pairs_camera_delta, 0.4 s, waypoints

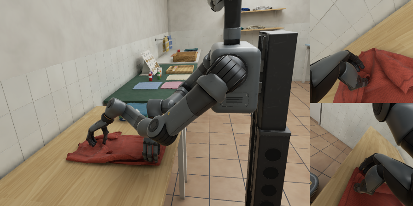R 5 236 1016, 7 94 32, -27 33 -90, 44, tips 17 16 124, 26 77 125, 6 77 125, -15 77 121. L -285 198 1167, 3 95 32, 100 -3 -2, 31, tips 17 -23 124, 26 -70 124, 6 -70 125, -15 -70 121. Base. Camera 586, -7 -94 -33

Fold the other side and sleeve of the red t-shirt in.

R: position x=+2 y=-4 z=+8 grip=-1 thumb thumb_x=+0 thumb_y=+0 thumb_z=+0 index index_x=+0 index_y=+0 index_z=+0 middle middle_x=+0 middle_y=+1 middle_z=+0 ring ring_x=+0 ring_y=+0 ring_z=+0 | L: position x=+4 y=-8 z=+1 grip=-1 thumb thumb_x=+0 thumb_y=-1 thumb_z=+0 index index_x=+0 index_y=+0 index_z=+0 middle middle_x=+0 middle_y=-1 middle_z=+0 ring ring_x=+0 ring_y=+0 ring_z=+0 | base forward=+0 left=+0 turn_left=+0.0
